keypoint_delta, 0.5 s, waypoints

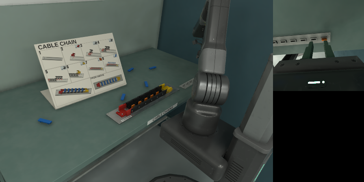R 452 523 1202, -1 100 0, 70 1 72, 30. Base. Camera 593, 4 52 86, 100 -8 0

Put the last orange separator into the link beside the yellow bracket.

R516508514501500501501500501 B500500500
